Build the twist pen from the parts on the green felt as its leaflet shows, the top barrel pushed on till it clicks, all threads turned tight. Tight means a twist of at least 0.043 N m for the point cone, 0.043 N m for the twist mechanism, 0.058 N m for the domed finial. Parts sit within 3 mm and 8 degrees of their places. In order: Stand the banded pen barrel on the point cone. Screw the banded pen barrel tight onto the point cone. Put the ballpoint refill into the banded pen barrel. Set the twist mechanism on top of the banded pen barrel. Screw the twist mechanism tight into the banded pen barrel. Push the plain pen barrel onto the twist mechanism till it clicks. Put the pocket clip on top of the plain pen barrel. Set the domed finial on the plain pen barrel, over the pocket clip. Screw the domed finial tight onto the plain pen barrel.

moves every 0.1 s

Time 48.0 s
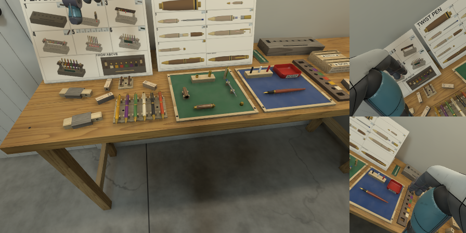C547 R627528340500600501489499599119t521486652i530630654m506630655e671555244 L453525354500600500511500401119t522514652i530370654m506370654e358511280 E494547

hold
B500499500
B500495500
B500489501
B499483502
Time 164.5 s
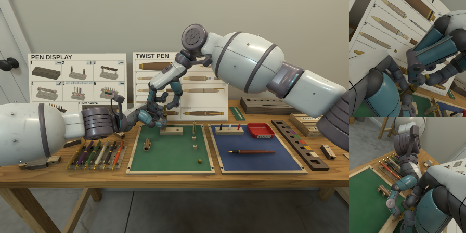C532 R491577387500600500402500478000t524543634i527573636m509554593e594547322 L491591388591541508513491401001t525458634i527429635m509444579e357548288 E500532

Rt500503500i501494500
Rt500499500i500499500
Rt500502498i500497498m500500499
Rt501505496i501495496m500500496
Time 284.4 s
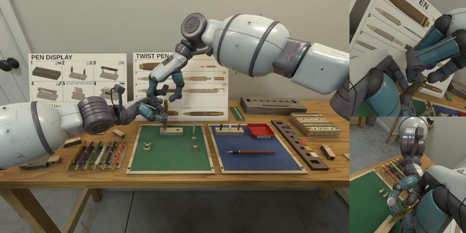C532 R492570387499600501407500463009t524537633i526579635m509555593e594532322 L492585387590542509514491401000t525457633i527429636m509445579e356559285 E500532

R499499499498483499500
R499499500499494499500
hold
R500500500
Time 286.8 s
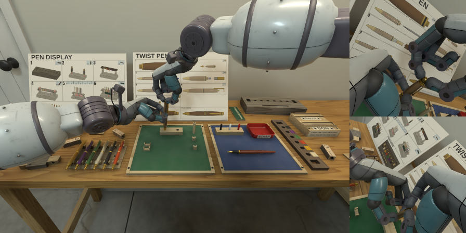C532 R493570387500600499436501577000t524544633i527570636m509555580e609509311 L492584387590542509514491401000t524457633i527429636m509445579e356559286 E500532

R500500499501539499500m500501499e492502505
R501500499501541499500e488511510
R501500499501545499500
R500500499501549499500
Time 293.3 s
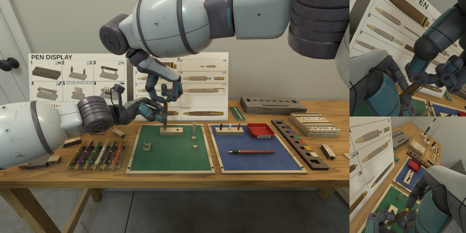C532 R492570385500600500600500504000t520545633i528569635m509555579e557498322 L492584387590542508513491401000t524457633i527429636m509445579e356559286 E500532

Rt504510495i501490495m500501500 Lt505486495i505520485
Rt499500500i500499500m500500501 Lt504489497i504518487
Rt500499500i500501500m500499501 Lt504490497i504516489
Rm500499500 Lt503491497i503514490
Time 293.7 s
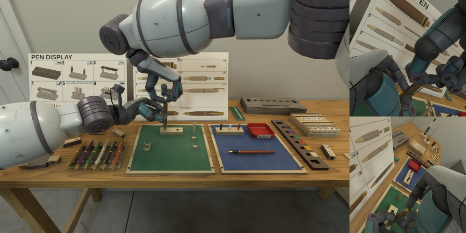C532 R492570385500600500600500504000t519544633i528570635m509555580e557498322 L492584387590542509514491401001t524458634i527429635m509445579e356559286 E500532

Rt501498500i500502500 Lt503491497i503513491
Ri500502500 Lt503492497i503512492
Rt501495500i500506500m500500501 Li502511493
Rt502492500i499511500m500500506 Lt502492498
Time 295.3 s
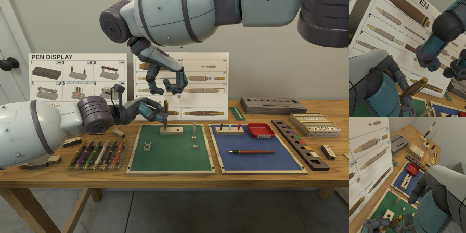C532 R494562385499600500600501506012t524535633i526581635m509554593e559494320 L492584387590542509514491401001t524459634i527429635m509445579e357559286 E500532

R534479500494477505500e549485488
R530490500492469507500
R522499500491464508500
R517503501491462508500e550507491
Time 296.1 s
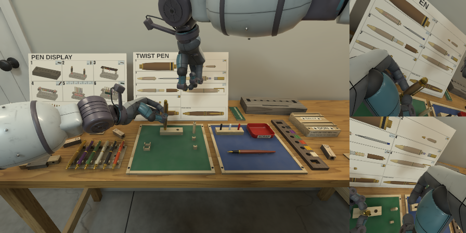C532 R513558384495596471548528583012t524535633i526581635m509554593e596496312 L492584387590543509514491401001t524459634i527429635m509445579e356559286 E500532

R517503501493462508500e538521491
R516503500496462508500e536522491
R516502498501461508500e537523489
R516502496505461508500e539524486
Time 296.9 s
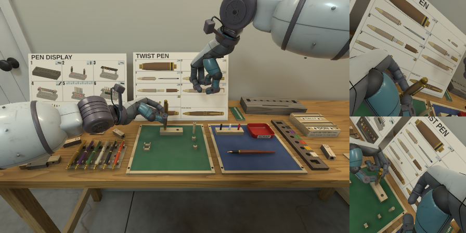C532 R526559382507598483445518582012t524535633i526581635m509554593e625513302 L492584387590543509514491401001t524459634i527429635m509445579e356559286 E500532

R517503496509462508500
R517503496508462508500
R516503497507466507500e516526491 Lt503492497i502509495
R513503497505472506500e511519493
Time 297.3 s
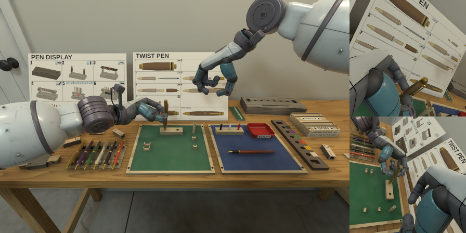C532 R532560381504600496414505551012t524535633i526581635m509554593e634525297 L492584387590543509514491401001t524459634i527429635m509445579e356559286 E500532

R508501498503481504500
R503501499501491502500
hold
R500500500
hold
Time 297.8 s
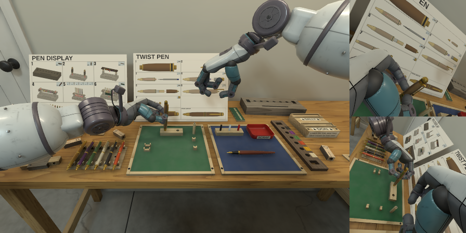C532 R534562381500600500407500536012t524535633i526581635m509554593e635529296 L492586388590543509514491401001t525458634i528429635m509445579e357560286 E500532

hold
hold
L499500501
hold
L498500501
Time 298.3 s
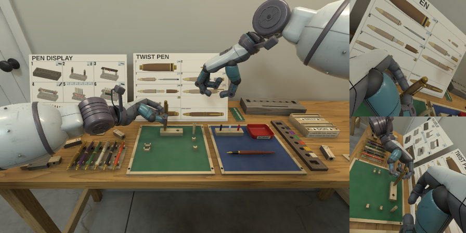C532 R534562381500600500407500536012t524535633i526581635m509554593e635529296 L492586388590543509514491401001t525458634i528429635m509445579e356559286 E500532

hold
L498501501
hold
L498501501
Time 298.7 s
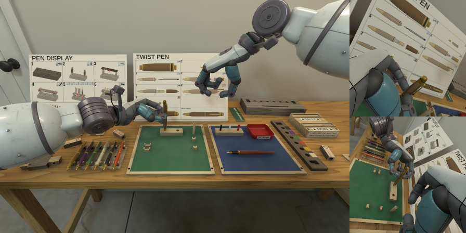C532 R534562381500600500407500536012t524535633i526581635m509554593e635529297 L491586388590543509514491401001t525458634i528429635m509445579e356559286 E500532

hold
hold
hold
Lt501496499i501505498
Lt500500501i500501500
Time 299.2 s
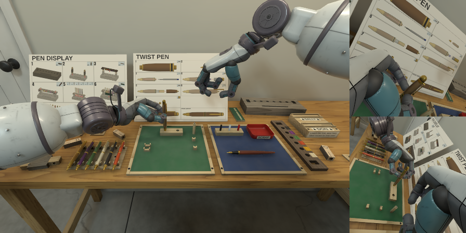C532 R534562381500600500407500536012t524535633i526581635m509554593e635529297 L491586388590543509514491401001t526458634i528429636m509445579e356559286 E500532

Lt500501500i500499500
L501500500
Lt500501499i500499499
Lt500501500i500499500
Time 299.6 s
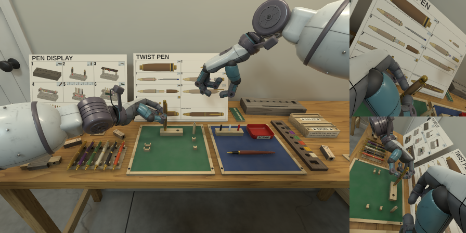C532 R534562381500600500407500536012t524535633i526581635m509554593e635529297 L491586388590543509514491401004t525460634i528428636m509445579e356559286 E500532

Lt500505500i499494500m500500501
Lt499509500i498490500m500501506
Lt499510499i498488499m500500507
Lt499510501i498489499m500500507
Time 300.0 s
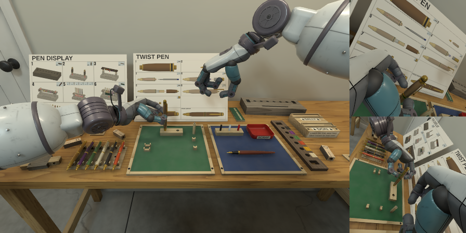C532 R534562381500600500407500536012t524535633i526581635m509554593e635529297 L491586388590543509514491401017t525468633i526418635m509445584e356559286 E500532

Lt499505500i499494500m500500507
Lt500501500m500501506
Lt500499499m500500504
Lm500500502
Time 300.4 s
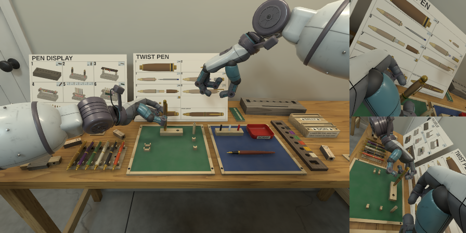C532 R534562381500600500407500536012t524535633i526581635m509554593e635529297 L491586388590543509514491401023t524472633i525412635m509446592e356559286 E500532

L497499500
L492497499
L485493499
L480490498
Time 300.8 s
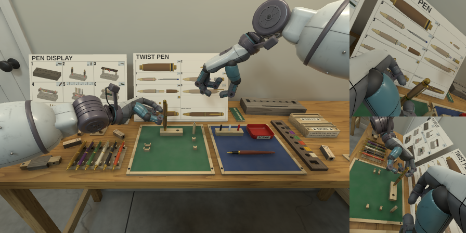C532 R534562381500600500407500536012t524535633i526581635m509554593e635529296 L487584388590543509514491401023t524472633i525412635m509446592e355558284 E500532

L474486498
L467482497e482475480
L461476497
L457472497500501500500
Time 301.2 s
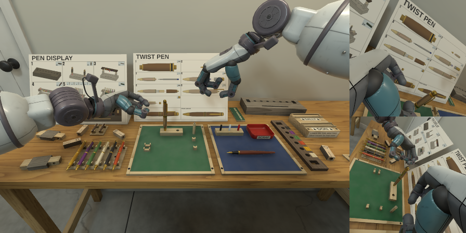C532 R534562381500600500407500536012t524535633i526581635m509554593e635529296 L474576387590542509514491401023t524472633i525412635m509446592e348549276 E500532

L460474497
L466478498
L479487498
L490494499
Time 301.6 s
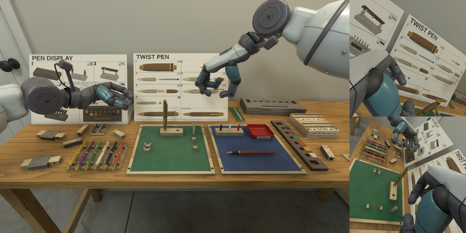C532 R534562381500600500407500536012t524535633i526581635m509554593e636529297 L462568386590542508513491401023t524472633i525412635m509446592e342544268 E500532

hold
hold
hold
hold
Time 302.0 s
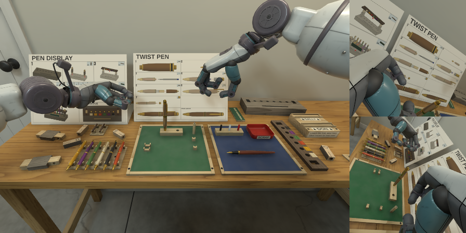C532 R534562381500600500407500536012t524535633i526581635m509554593e635529296 L461568386590542508513491401023t524472633i525412635m509446592e342544267 E500532

hold
hold
hold
hold
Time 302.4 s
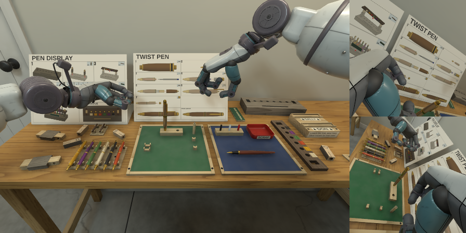C532 R534562381500600500407500536012t524535633i526581635m509554593e635529296 L461568386590542508513491401023t524472633i525412635m509446592e342544267 E500532

done
